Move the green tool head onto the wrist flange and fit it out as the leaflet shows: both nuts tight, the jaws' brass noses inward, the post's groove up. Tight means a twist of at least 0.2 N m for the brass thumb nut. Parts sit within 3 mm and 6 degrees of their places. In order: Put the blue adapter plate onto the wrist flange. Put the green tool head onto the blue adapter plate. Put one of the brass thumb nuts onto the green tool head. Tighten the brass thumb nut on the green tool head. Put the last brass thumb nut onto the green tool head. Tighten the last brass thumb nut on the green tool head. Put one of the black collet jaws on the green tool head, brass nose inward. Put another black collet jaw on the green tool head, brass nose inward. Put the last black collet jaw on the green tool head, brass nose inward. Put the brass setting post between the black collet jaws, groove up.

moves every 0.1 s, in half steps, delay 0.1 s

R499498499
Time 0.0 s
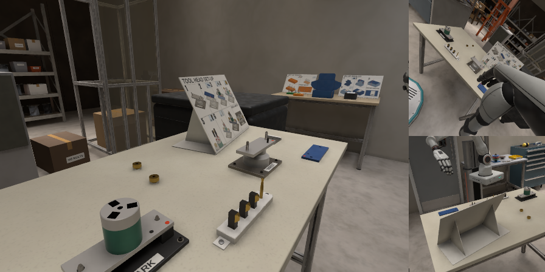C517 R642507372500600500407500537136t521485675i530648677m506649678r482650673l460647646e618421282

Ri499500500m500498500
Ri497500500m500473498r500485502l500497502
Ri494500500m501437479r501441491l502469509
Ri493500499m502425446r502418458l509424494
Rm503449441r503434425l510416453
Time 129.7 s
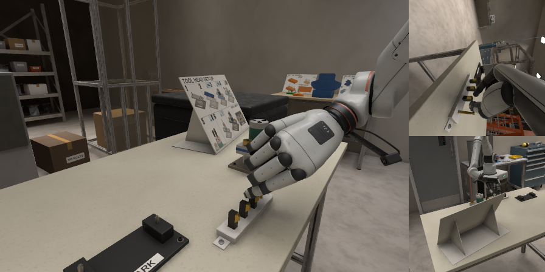C517 R528558351443574536438491422005t521547677i523585678m508562606r485557594l470555585e587431291

R501516499
hold
R500498497
hold
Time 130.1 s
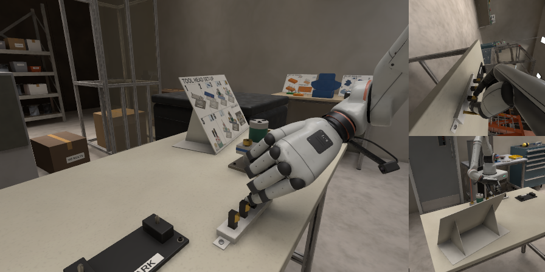C517 R528561351443574536438491422005t521547677i523585678m508562606r485557594l470555585e587432293

Rt500504500i500498500
Rt500506499i500496500
Rt500506499i500496500
Rt500505500i500496500
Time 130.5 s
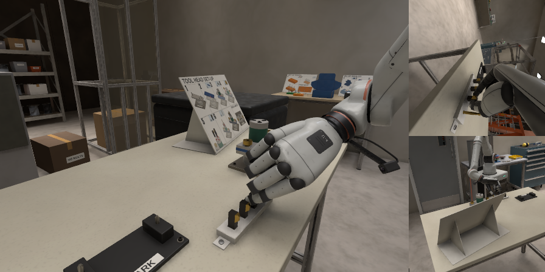C517 R528561351443574536438491422000t521551677i523583678m508562606r485557594l470555585e587432293

Rt500502499i500497499
Rt501507497i501492497m501500496r500501497l500501497
Rt501513495i502487495r500500496l501500496
Rt501515495i502487495m500500495r500500496l501501496
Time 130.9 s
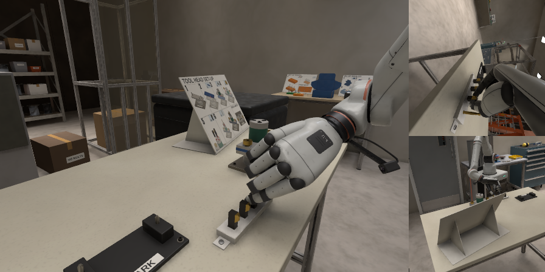C517 R528561351443574536438491422000t521552676i523581678m509562603r486558592l470556583e587432293

Ri502488496m500500495r500500496l501501496
Rr500501496
Rm500500496r500501496l501501497
Rm500500496r500501496l500501497
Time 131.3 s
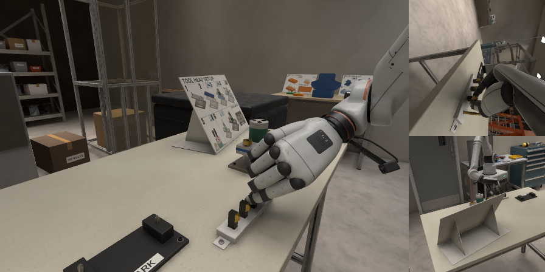C517 R528561351443574536438491422000t521553676i523580678m509562598r486558586l470557578e587432293

hold
Rm500500496r500501496l500501497
R500490497
R500480497m500500496r500501497l500501497
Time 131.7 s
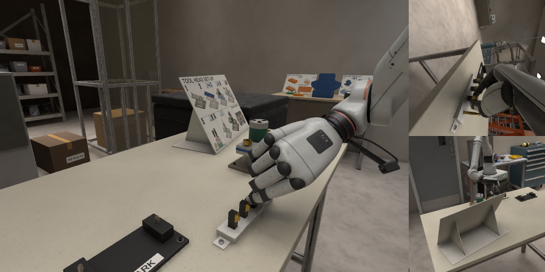C517 R528560351443574536438491422000t521553676i523580678m509562593r486559582l469559574e587432293

R499474499
R499472499m500501497r499502499
R501468499
R501468499
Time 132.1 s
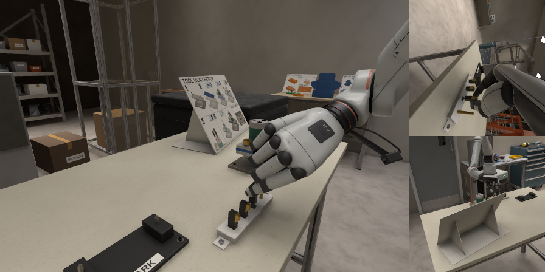C517 R527555351443574536438491422000t521553676i523581678m509563589r486560580l469559572e587430290

R500478497
R499492499
hold
hold
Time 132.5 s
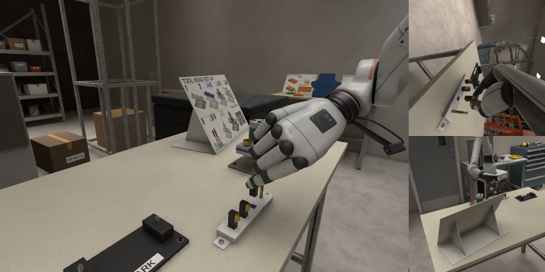C517 R527551351443574536438491422000t521553676i523581678m509564589r485560580l469559572e587428287

hold
hold
R500492506507490495500
R501486514515480492500
R501478523522470488500
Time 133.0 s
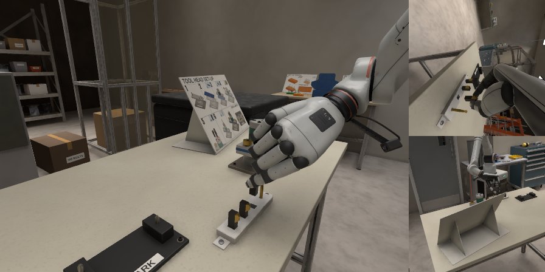C517 R527551352443573536442495418000t521553676i523581678m509564589r485560580l469559572e587428287

R501476528526462486500
R500474530530456484500
R500476530532454483500
R501474528532452483500
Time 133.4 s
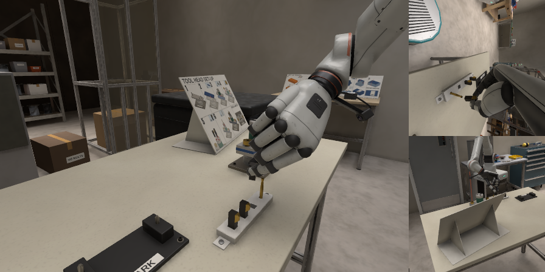C517 R528546358440572534470519407000t521553676i523581678m509564589r485560580l469559572e585428287

R503474530529452483500
R503476530528450484500
R501478528529448486500
R503478527529448486500
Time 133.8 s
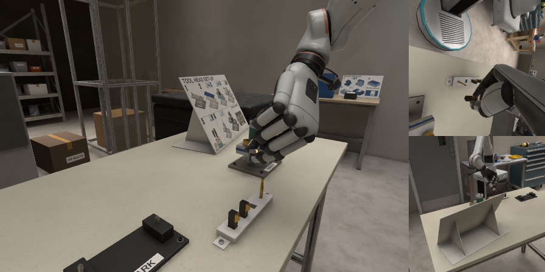C517 R529541364437573526509541409000t521553676i523581678m509564589r485560580l469559572e581429287

R503476527526450486500
R503476527525448485500
R501478525525448485500
R501478525523446486500
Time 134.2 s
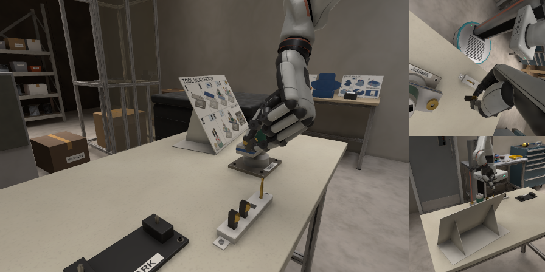C517 R529536370436575515547553430000t521553676i523581678m509564589r485560580l469559572e578430288

R503478527522446485500
R501478525522448485500
R501478525519446485500
R501478525519446485500
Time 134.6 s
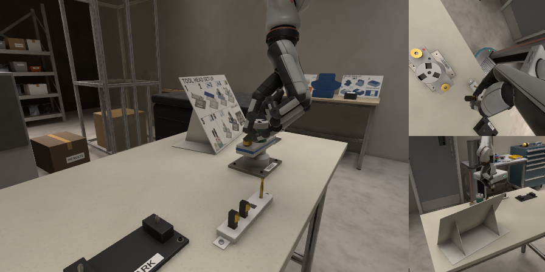C517 R530532375441581502575556464000t521553676i523581678m509564589r485560580l469559572e574431288

R501478525518446484500
R500478524518446484500
R501478525516446482500
R503478524516446482500
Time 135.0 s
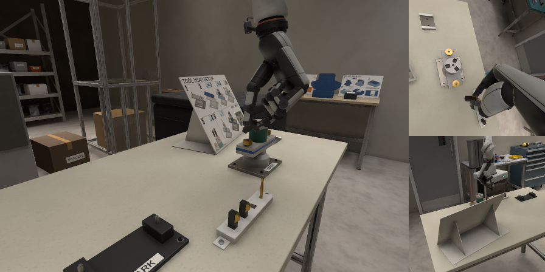C517 R531528381454588489588547505000t521553676i523581678m509564589r485560580l469559572e571432288

R501478523515446481500
R501478523514446478500
R501478523514444478500
R502478521512446478500
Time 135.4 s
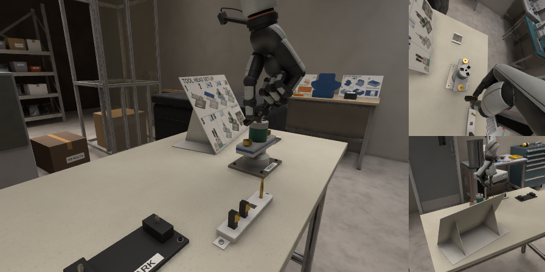C517 R533524386474595482583531546000t521553676i523581678m509564589r485560580l469559572e568432287

R502478521513446477500t502513496r500501499
R501480523512448475500
R502480521512448475500
R504482522510448474500
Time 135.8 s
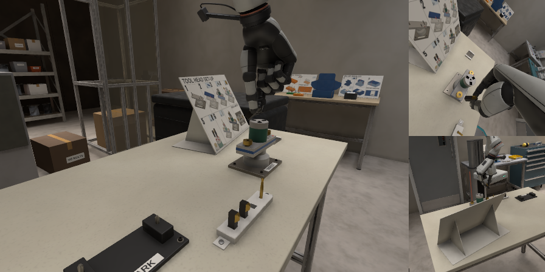C517 R535520392499599483561514578000t522553676i523581678m509564589r486561579l469559572e567431285

R507482522511448473500
R508484521511450470500
R510484522511450470500
R511486524510450468500
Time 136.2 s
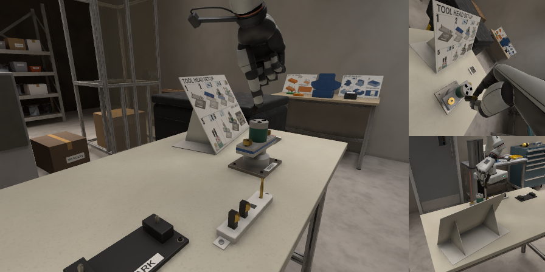C517 R538516398526596494528498596000t522553676i523581678m509564589r486561579l469559572e567429282

R514490526511452467500
R516498528511452467500
R517504529510452466500
R516514528511458467500
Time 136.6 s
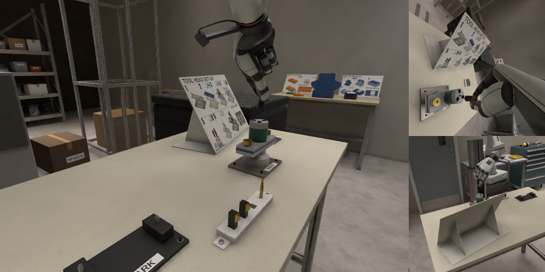C517 R542515406549586514489490599000t522553676i523581678m509564589r486561579l469559572e568427279

R514524523511462470500
R509532514507474480500
R503530506504486490500
R501518501
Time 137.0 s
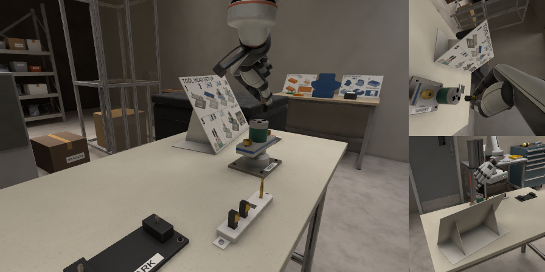C517 R545519411559574531464489593000t522553676i523581678m509564589r486561579l469559572e568428280

R501504499
hold
hold
R501498496
R503502497
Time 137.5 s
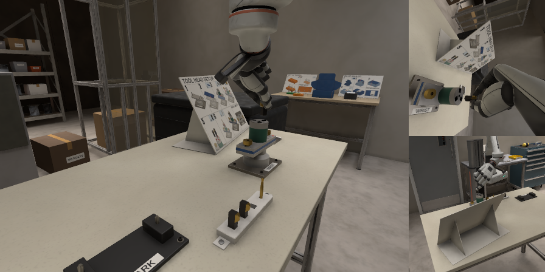C517 R544521412559574532463489592000t522553676i523581678m509564589r486561579l469559572e568428281

R503506497
R503510497
R503510497
R503508497
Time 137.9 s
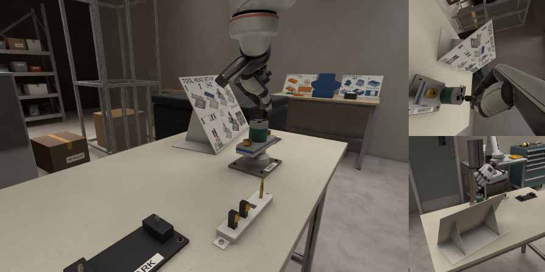C517 R545523411559574532463489592000t522553676i523581678m509564589r486561579l469559572e568428281

R500508497
R500508497
R501508499
R501508499
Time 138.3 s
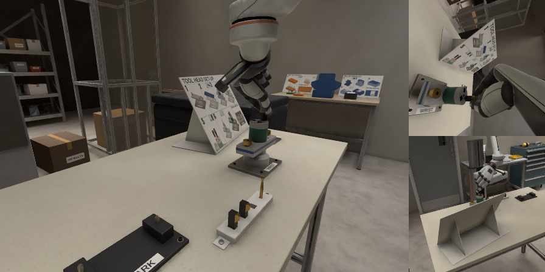C517 R545525411559574532463489592000t522553676i523581678m509564589r486561579l469559572e567429282

R503508497
R501508496
R500508497
R500508497
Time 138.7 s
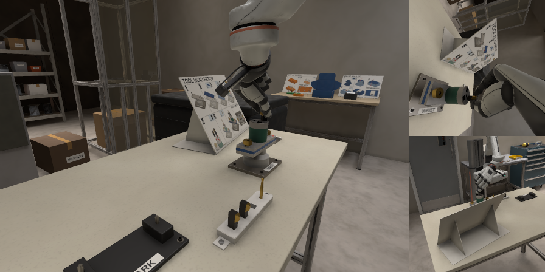C517 R545528411559574532463489592000t522553676i523581678m509564589r486561579l469559572e567430283

R501508499
hold
R501498499
hold
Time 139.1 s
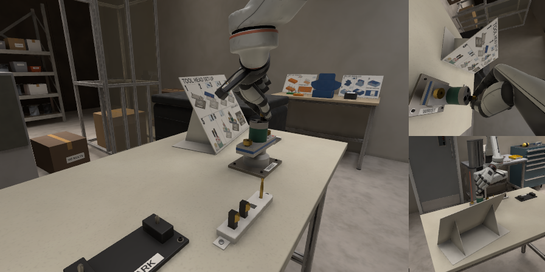C517 R545529411559574533463489592000t521553676i523581678m509564589r486561579l469559572e566430283

hold
R501498496
hold
hold
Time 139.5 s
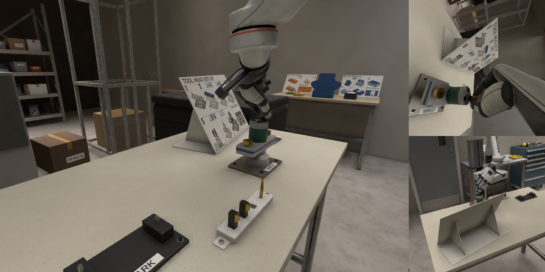C517 R545528411559574532463489592000t521553676i523581678m509564589r486561579l469559572e566430283

Rt501510497i501490496
Rt501504499i501496499
Rt500499500i500501500
Rt500499500i500501500
Rt500498500i500501500
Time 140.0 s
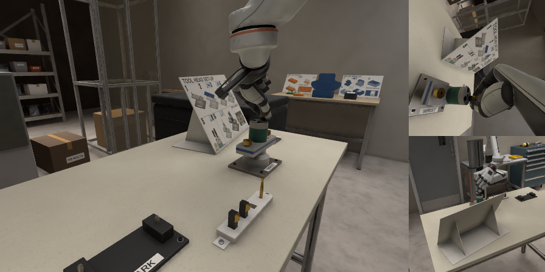C517 R545528411559574532463489592000t521551676i523582678m509564589r486561579l469559572e566430283

R501498499i499501500
hold
Ri500501500
hold
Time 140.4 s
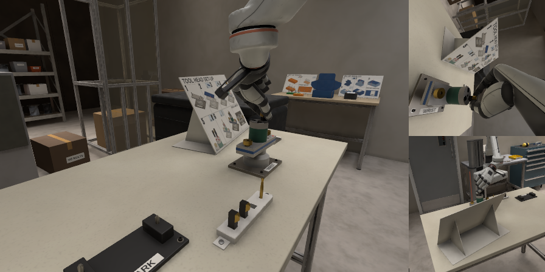C517 R545529411559574532463489592002t521550676i522583678m509564589r486561579l469559572e566430283

Rt500499500m500500503r500499502l500499502
Rt500498500i499501500m500496506r501495505l501497507
Ri499501500m500498510r501497508l500498505
Ri500501500m500500506r500499505l501498508
R501496499m499500504r499500503
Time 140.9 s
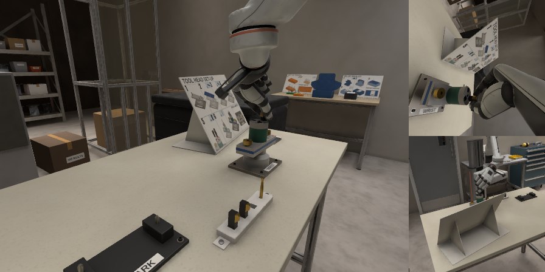C517 R545529411559574532463489592003t521548676i522585678m510561597r487557586l469557578e566430283

R500478494m499500503r499500503l501499505
R497456489499504501500m500500503r500500503
R485448460498512509500t500499501m500500503r500500503l501500502
R472454426494522516500m500500503r500500503
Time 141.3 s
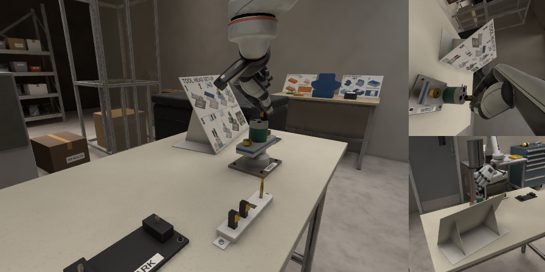C517 R544523410559575531465489593004t521548676i523586678m509561601r486557590l469555584e567429281

R463470401494532522500m500500503r500500503
R461488392494538524500m500501503
R461502389494542527500
R461510389494546530500
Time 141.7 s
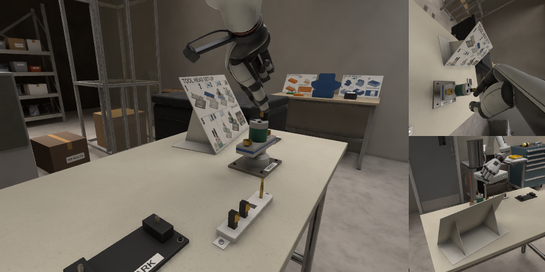C517 R535518388550585516490488599005t521547677i523586678m509561605r486557593l470555585e568424271

R463520391497548530500
R465530393499548528500
R465538393502546531500
R466548394503544530500
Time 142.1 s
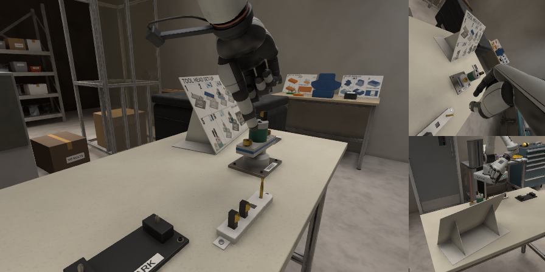C517 R525524364531595502527489596005t521547677i523586678m509562605r486557593l470555585e567421264

R470558400506542527500
R471568407508540524500
R476578419508536521500
R483580436506528517500
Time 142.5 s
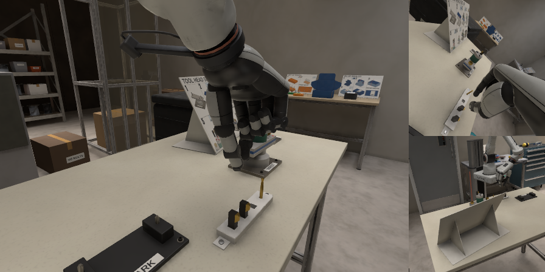C517 R517538343512599504556490582005t521547677i523586678m509562605r486557593l470555585e565421259

R491570459503518511500
R498550482500508506500
R500526494497504503500
R501510499
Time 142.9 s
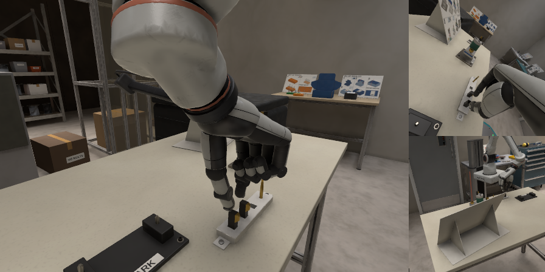C517 R514551336506600506566492575005t521547677i523586678m509562605r486557593l470555585e559423261

hold
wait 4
R501498501
hold
hold
